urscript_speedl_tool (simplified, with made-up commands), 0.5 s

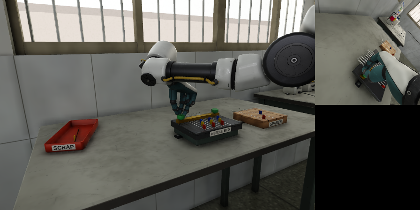R 72 189 658, -2 100 2, 71 0 71, 0, tips 25 47 120, 23 56 124, 7 62 126, -10 43 56, -22 42 51. Base. Camera 267, -1 23 97, 100 4 0

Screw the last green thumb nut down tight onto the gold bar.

speedl(in_tool([0.001, -0.001, 0.000, 0.00, 0.00, 0.21]), a=5)
rq_move(255)
set_thumb([-0.004, -0.024, 0.013])
set_index([0.002, 0.011, 0.007])
set_middle([0.000, 0.013, 0.008])
set_ring([0.000, 0.000, 0.000])
set_little([0.000, 0.000, 0.000])
set_base([0.000, 0.000, 0.000])
